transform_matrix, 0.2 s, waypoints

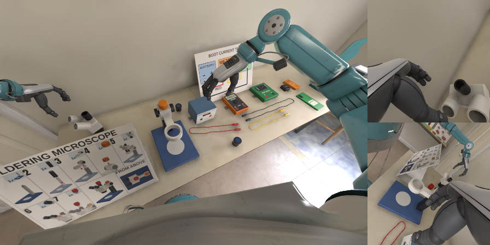R 456 -196 290, 0 0 -100, -5 100 0, 61, tips 15 9 124, 21 85 125, 4 85 125. L 575 449 215, 0 0 -100, -99 15 0, 73, tips 15 -3 124, 21 -91 126, 4 -91 125. Base. Camera 133 -12 610, 56 -9 -82, -16 -99 0
right matrix: -0.999 -0.048 -0.001 0.456 -0.048 0.999 0.004 -0.196 0.001 0.004 -1.000 0.290; gripper: 0.061; thumb: 0.015 0.009 0.124; index: 0.021 0.085 0.125; middle: 0.004 0.085 0.125
left matrix: -0.151 -0.988 0.000 0.575 -0.988 0.151 0.004 0.449 -0.004 0.000 -1.000 0.215; gripper: 0.073; thumb: 0.015 -0.003 0.124; index: 0.021 -0.091 0.126; middle: 0.004 -0.091 0.125
base: 0.000 0.000 0.000

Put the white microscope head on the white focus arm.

right gripper: 0.062; thumb: 0.014 0.008 0.124
left matrix: -0.426 -0.905 0.001 0.573 -0.905 0.426 0.003 0.424 -0.004 0.000 -1.000 0.212; thumb: 0.015 -0.002 0.124; index: 0.021 -0.090 0.126
